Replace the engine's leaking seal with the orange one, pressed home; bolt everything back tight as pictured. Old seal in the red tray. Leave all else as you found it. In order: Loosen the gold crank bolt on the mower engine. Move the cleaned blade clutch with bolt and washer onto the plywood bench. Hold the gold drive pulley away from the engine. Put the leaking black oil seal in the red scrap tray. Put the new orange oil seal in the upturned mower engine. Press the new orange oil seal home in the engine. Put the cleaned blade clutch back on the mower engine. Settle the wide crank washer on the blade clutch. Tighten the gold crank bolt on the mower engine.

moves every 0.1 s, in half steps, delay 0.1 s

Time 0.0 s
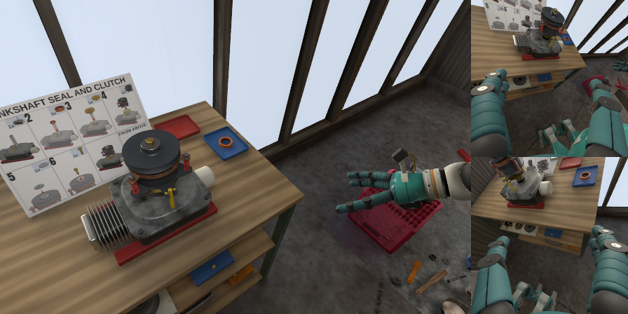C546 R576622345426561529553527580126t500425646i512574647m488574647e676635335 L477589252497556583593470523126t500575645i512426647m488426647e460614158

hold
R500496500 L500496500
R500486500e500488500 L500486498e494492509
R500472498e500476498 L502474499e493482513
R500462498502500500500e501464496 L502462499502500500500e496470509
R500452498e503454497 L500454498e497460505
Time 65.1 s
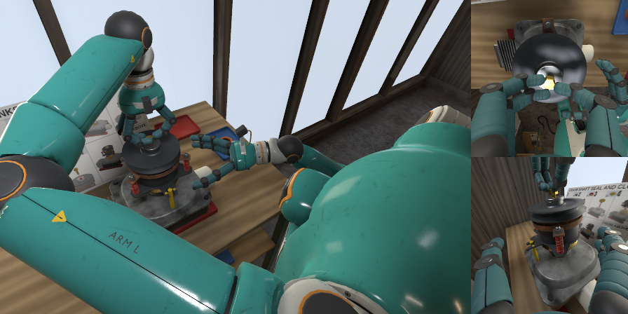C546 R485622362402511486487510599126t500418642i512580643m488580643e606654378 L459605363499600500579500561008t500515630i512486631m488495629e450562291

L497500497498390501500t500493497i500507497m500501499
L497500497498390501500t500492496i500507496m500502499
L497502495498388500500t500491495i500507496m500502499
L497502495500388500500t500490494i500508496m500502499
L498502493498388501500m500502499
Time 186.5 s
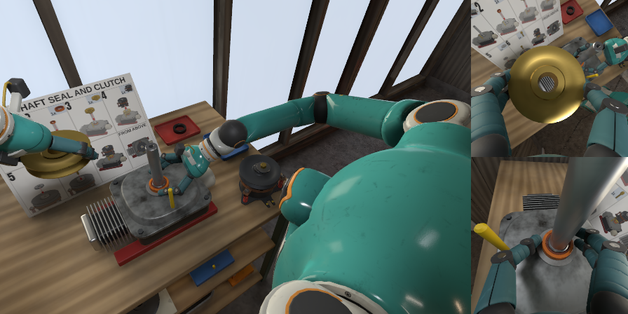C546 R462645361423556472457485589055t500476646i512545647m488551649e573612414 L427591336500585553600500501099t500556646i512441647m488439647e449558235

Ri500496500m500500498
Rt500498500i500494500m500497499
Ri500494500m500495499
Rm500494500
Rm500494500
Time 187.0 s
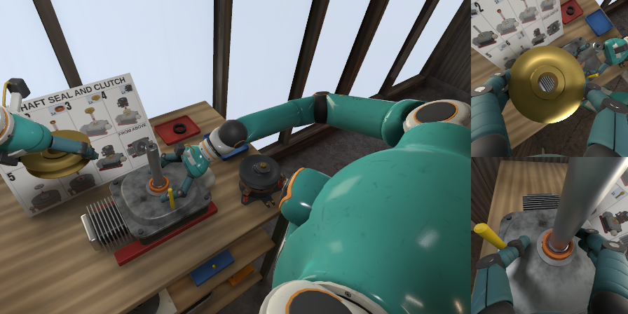C546 R462645361423556472457485589072t500460645i512542647m488554647e573612414 L427591336500585553600500501099t500556646i512441647m488439647e449558235

Rm500493500
Rm500493500
Rm500493500
Rm500494500
Rm500494500
Rm500493500
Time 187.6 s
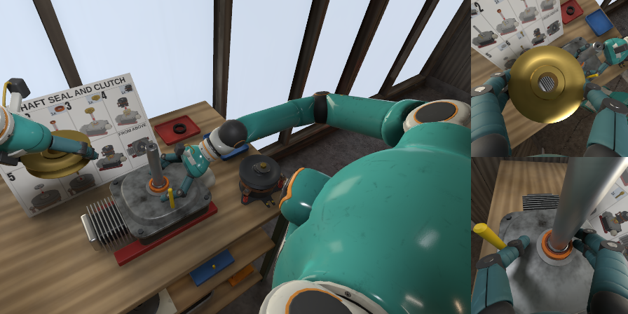C546 R462645361422556472457485589066t500459645i512540647m488545647e573612414 L427591336500585553600500501099t500556646i512441647m488439647e449558235

Rm500493500
Rm500492500
R500498498
R500488500502500500500m500492500
R497480503m500492499
R494480509506500501500m500492499
R492488515508500502500m500499500
R495494511m500503500
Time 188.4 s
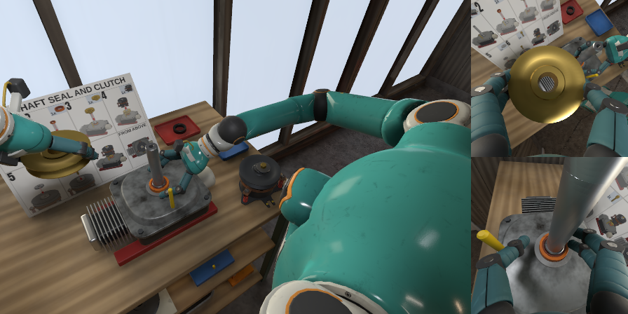C546 R461642362422557473457483588062t500459645i512540647m488536646e572610414 L427591336500585553600500501099t500556646i512441647m488439647e449558235

hold
Rm500503500
hold
Rt500504500i500496500m500496500
Rt500512500i500488500m500488500
Rt500512500i500488500
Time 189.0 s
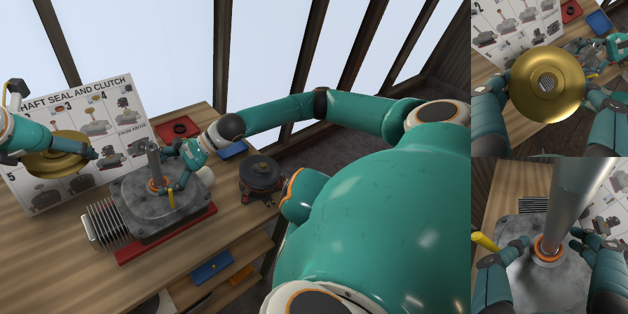C546 R460641363422557474457481588062t500460645i512539647m488539646e572609415 L427591336500585553600500501099t500556646i512441647m488439647e449558235

Rt500507500i500493500m500494500
Rt500512497i500491498m500491498
Rt500503500i500497500m500497500
Rt500511497i500491498m500492498
Rt500523491i500481494m500482495
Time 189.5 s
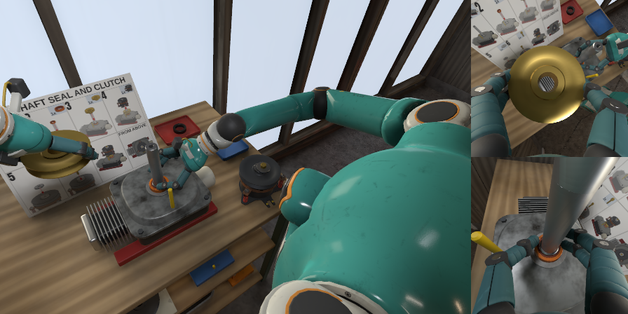C546 R460641363422557474457481588032t500476644i512525646m488525645e572609415 L427591336500585553600500501099t500556646i512441647m488439647e449558235

Rt500497501i500501501m500501501
hold
Rt500490503i500504502m500506502
Rt500495502m500503501
Rt500499500i500501500m500501500
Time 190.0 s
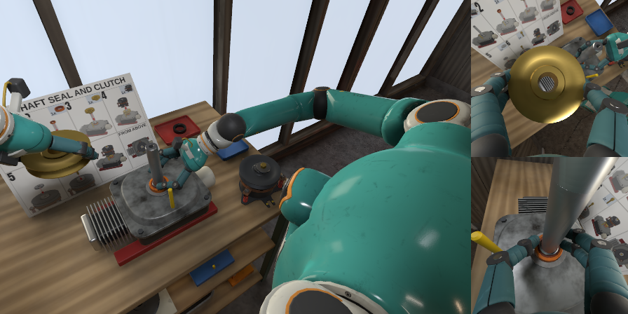C546 R460641364422557474457481588033t500475645i512525647m488525646e572609415 L427591336500585553600500501099t500556646i512441647m488439647e449558235

hold
Rm500499500
R500504500
R500508500i500499500
R502508500
R502508500
R500508500
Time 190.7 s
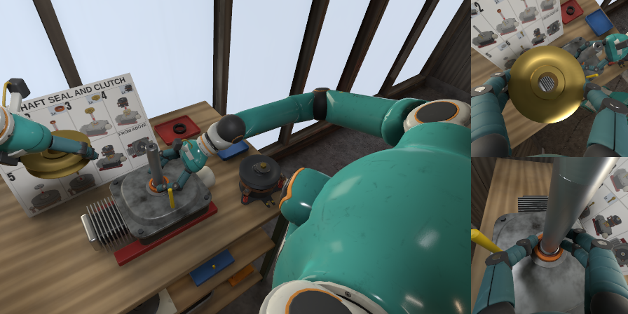C546 R460642363422557474457481588034t500474645i512525647m488525647e572610414 L427591336500585553600500501099t500556646i512441647m488439647e449558235

R500510500e500500500
R500512500e500502500
R502516500e500506498
R502518500e500508498
R502520500t500500501e501508496
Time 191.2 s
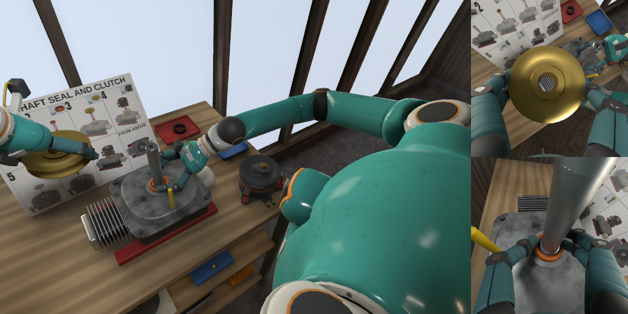C546 R460643363421556474457480588034t500474645i512525647m488526646e572610414 L427591336500585553600500501099t500556646i512441647m488439647e449558235

R502524500e501508496
R501528502e501508496
R500530502499502496500e501510496
R500534502t500498501
R500536502m500497501
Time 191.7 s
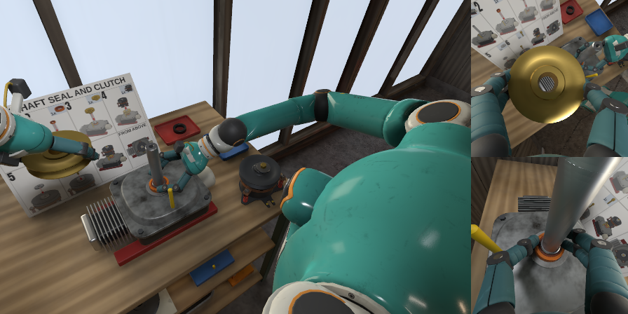C546 R460643363420555474457479588034t500475646i512525647m488526646e572611414 L427591336500585553600500501099t500556646i512441647m488439647e449558235

R500502502499500498500 L498500501
R500500502499500496500t500498500
Rm500496501 L498494500
hold
hold
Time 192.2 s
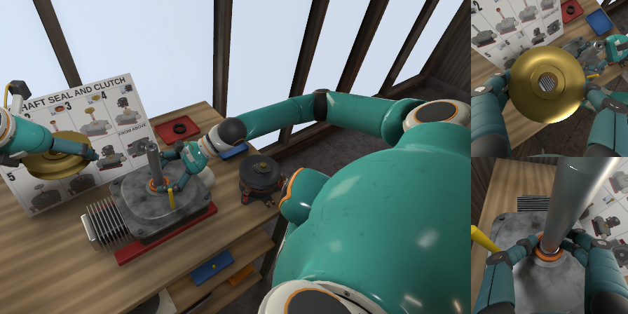C546 R460643364421555475457479588035t500473646i512525647m488525647e572610414 L427592336500585553600500501099t500556646i512441647m488439647e449558235

hold
R513490505497500495500t500495500i500506500m500505500
R528476513t500487500i500515500m500516500
R548468524t500479500i500522500m500525499
R565474531t500475500i500526500m500528499
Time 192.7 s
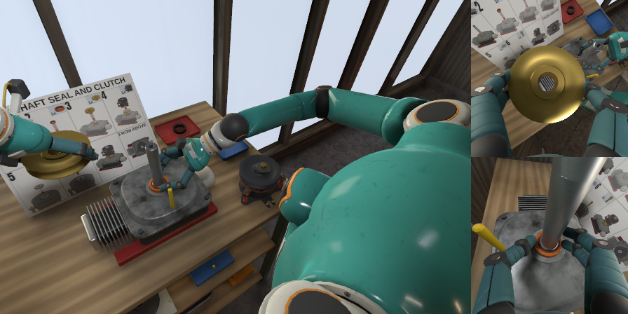C546 R463640365422557474457480588045t500468646i512530647m488529648e574608416 L427591336500585553600500501099t500556646i512441647m488439647e449558235

R574478541497502503500t500473499i500527499m500528499
R576482550494504509500t500473499i500528499m500527499 L503498503
R579494557490508516500t500483500m500519499 L516500512
R580502561484510523500t500491500i500511499 L531500524
R585508556483512527500t500496500 L550502539
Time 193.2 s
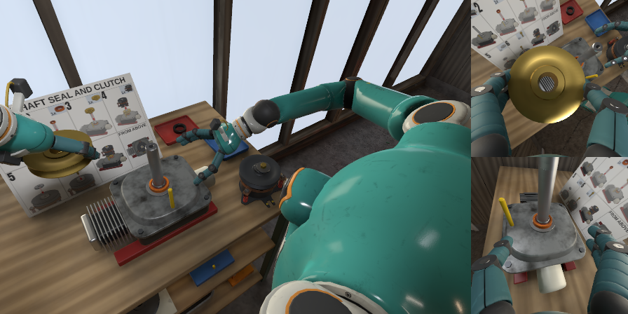C546 R482635377417550475462482590125t500429646i512571647m488571647e599605423 L428591337500584554600500501099t500556646i512441647m488439647e449558236

R591512548484512529500 L564502551
R596514536484512529500 L570504557
R600512529487512528500 L574504560500502500500
R602512521489510526500 L574506560e491496560
R603514517490510524500 L572508559500500500500e495494561
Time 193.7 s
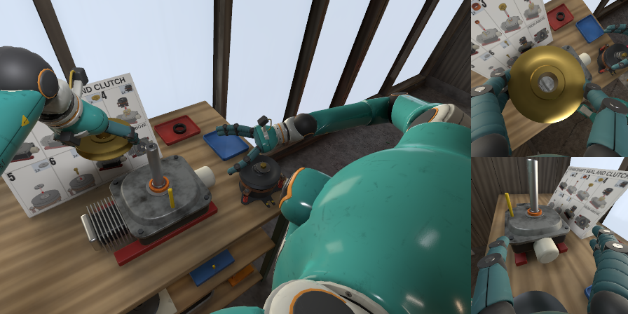C546 R507637389405524479476488596126t500425646i512574646m488574646e635611415 L444593351500585553600500501099t500556646i512441647m488439647e446559247

R602516513490510522500e599490440 L562508550e497496555
R601516507491510520500e586478445 L548510539500498498500
R600520504490512516500e574472451 L526518521
R599522500492510515500e565466454 L511520507500500502500
R597530498491510512500 L502518499
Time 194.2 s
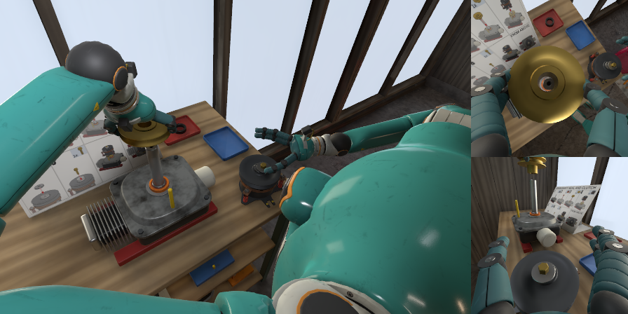C546 R535640393401505487487493599126t500425646i512574646m488574646e661607400 L459596363500585553600499502099t500556646i512441647m488439647e445558260

R596536495489510510500
R586554493489510503500
R570566493488510497500
R544576490486508488500
R519578490486506482500
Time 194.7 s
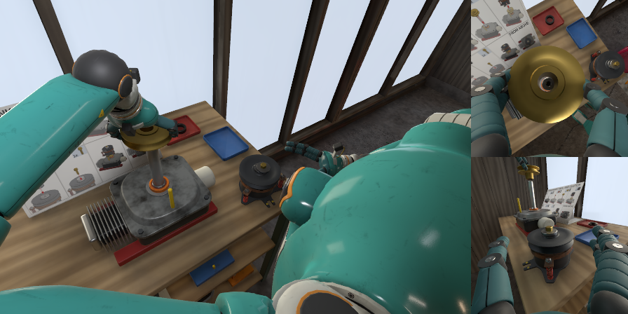C546 R559652391400499497497502600126t500425646i512574646m488574646e672601390 L459599363499585553600500502099t500556646i512441647m488439647e445559260

R502564490488506483500
R496546493491504487500
R497524497496502493500
R498508500
hold
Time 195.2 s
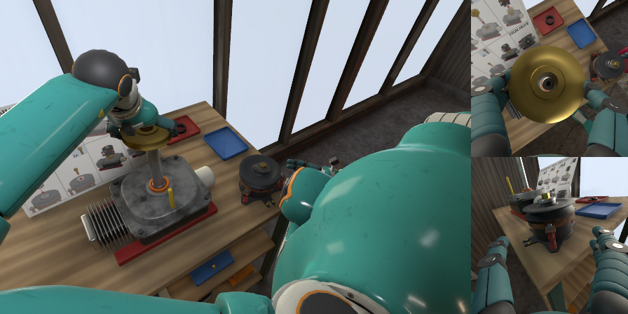C546 R561667389401511501502511599126t500425646i512574646m488574646e672607387 L459599363499585553600500502099t500556646i512441647m488439647e445559260

hold
L504504499500500498500
L506512500503500497500
L504514499
L502512499
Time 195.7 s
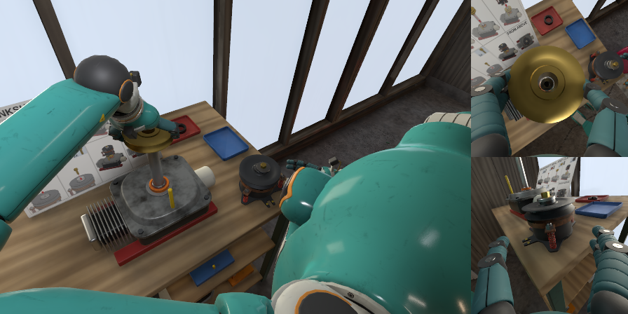C546 R561667389401511501502511599126t500425646i512574646m488574646e672608387 L460601363500584554600499502099t500556646i512441647m488439647e444560259

L502512500
L500510500
L500504498
hold
hold
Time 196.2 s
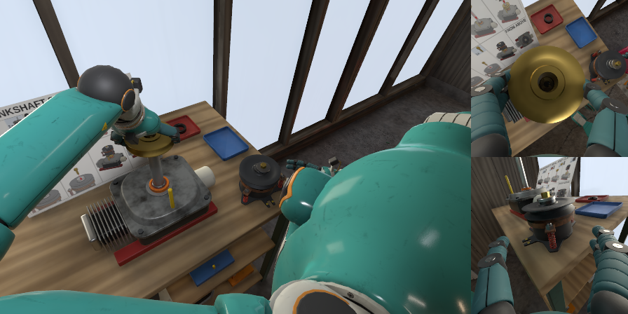C546 R561667389401511501502511599126t500425646i512574646m488574646e672607387 L460604363500584554600499502099t500556646i512441647m488439647e444562259

hold
L500516500
L500536500
L502548499
L502550499
L502552500
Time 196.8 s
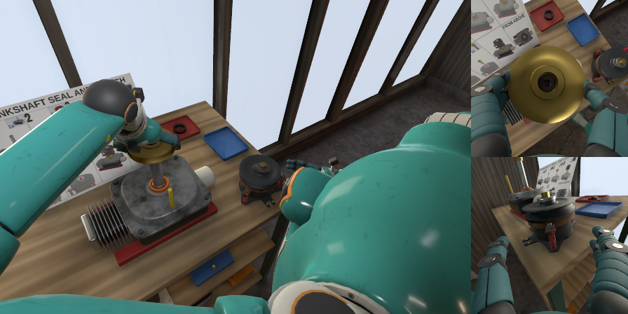C546 R561667389401511501502511599126t500425646i512574646m488574646e672607387 L460610363500584554600499502099t500556646i512441647m488439647e444565259

L504552501t500452491i500547496
L504554501
L504554499
L504550499
L504544499
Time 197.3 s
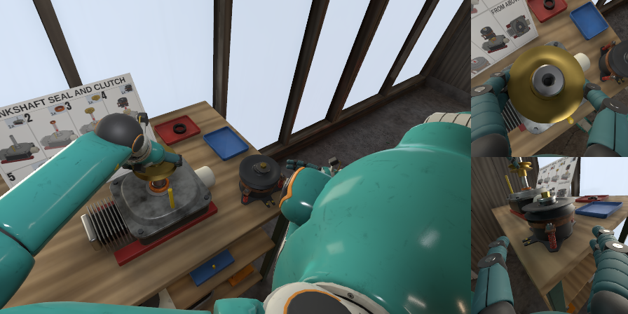C546 R561667389401511501502511599126t500425646i512574646m488574646e672608387 L459625363500584554600498502098t500555646i512441647m488439647e443572259

L504534499
L504522499e499506504
L504516501e499502504
L504512499e499504504
L504506499e500504502
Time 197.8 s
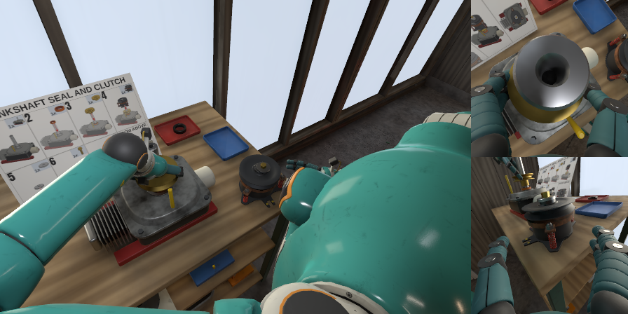C546 R561667389401511501502511599126t500425646i512574646m488574646e672608387 L459634363500584554600499502098t500555646i512441647m488439647e443576260

Le500502502
hold
hold
L500498500500500500500
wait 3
L500498500500500500500
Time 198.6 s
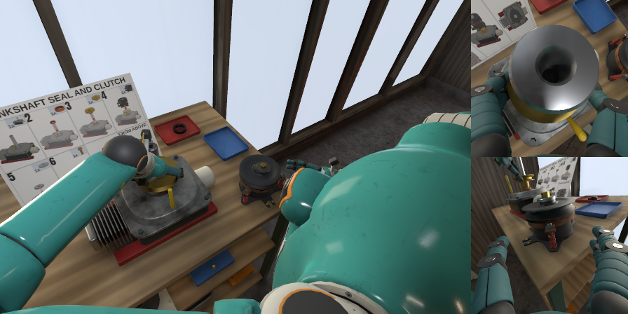C546 R561667389401511501502511599126t500425646i512574646m488574646e672607387 L459635363501584554600498502098t500556646i512441647m488439647e443577259

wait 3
L500500500t500466497i500534500m500525501
L502502500t500490501i500510502m500507501
L504502501498500500500t500501500i500499500m500499500
Lt500502500i500498500m500498500
Lt500503500i500498500m500498500
L504502499t500505500i500498501m500497501
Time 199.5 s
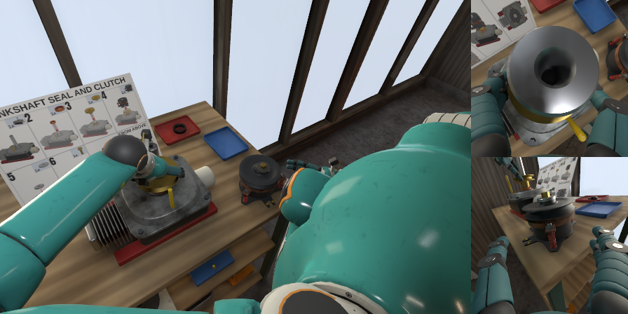C546 R561667389401511501502511599126t500425646i512574646m488574646e672607387 L459635363501584554600498502105t500558645i512437646m488436647e443577260

Lt500515500i500488501m500487499
Lt500520497i500478494m500477492
Lt500517496i500480492m500482492
Lt500512495i500492495m500493495
Lm500501500
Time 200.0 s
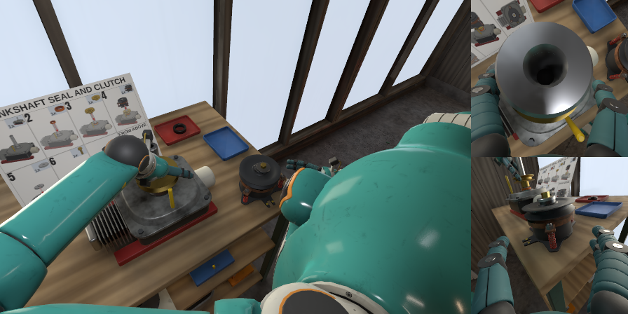C546 R561667389401511501502511599126t500425646i512574646m488574646e672607387 L460635363501584554600498502126t500579643i512416641m488415641e443577260

Lt500503498i500502500
hold
hold
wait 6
L500494500
L500476500
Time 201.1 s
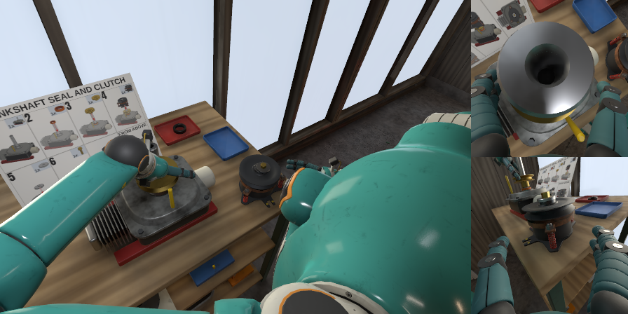C546 R561667389401511501502511599126t500425646i512574646m488574646e672607387 L460635363501584554600498502126t500584640i512417641m488417641e443577260

L500454502
L498438501
L498426500
L498422500
L501424502
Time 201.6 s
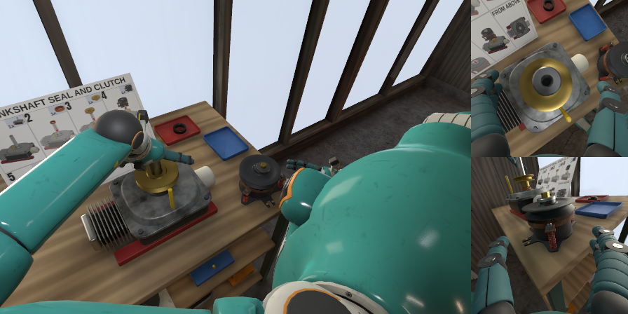C546 R561667389401511501502511599126t500425646i512574646m488574646e672607387 L460620363501584554600498502126t500584640i512417641m488417641e443571259

L504430507498496500500
L511436515496488499500
L523444524495478495500e508462541
L535452533496472493500
L544460538494468492500
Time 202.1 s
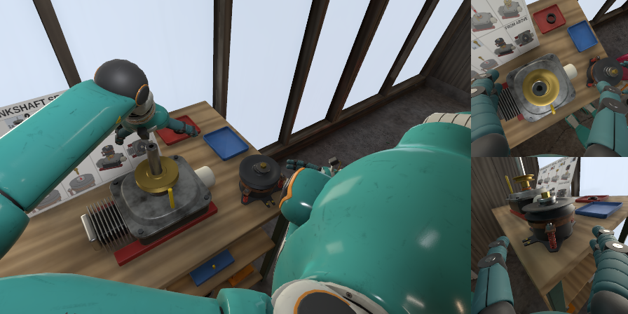C546 R561667389401511501502511599126t500425646i512574646m488574646e672607387 L463602367497586552599495514126t500584640i512417641m488417641e444561264

L550470537492466492500
L555476536494464490500
L557484535494464490500
L560494532492466490500
L563502530492466490500
